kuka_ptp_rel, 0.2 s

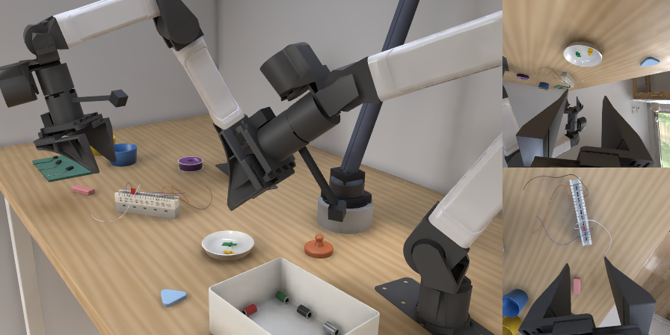R joints -2 28 79 84 82 40, 378 -259 94, -19 14 -97, 68 74 -3, 60. L joints 58 -29 142 17 93 -2, 227 49 108, 45 -63 -63, 84 54 6, 60. Camera 547 717 420, -42 -84 -33, -90 44 0

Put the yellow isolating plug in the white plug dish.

R: GRIP(59.5)
L: PTP_REL {A1 0.08, A2 -0.79, A3 -0.26, A4 0.76, A5 0.01, A6 0.02}
